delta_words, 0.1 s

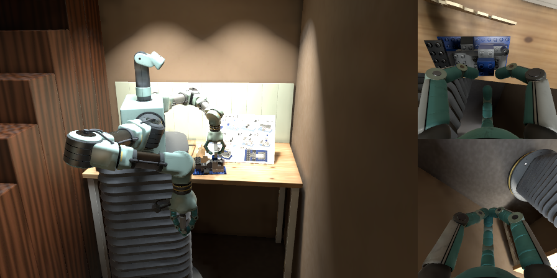R -86 640 881, 1 100 0, -1 0 100, 0, tips 0 -6 146, 7 6 146, -6 6 147. L 29 708 1668, 1 100 0, 85 -1 53, 33, tips 0 24 132, 22 -13 132, -22 -13 132. Base. Camera 810, 0 34 94, 100 1 0

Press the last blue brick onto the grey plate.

R right 0 tipaway 0t500503498i495498498m504497498 L left 1 away 3 close 7t500498500i496502500m504502500 B500500500
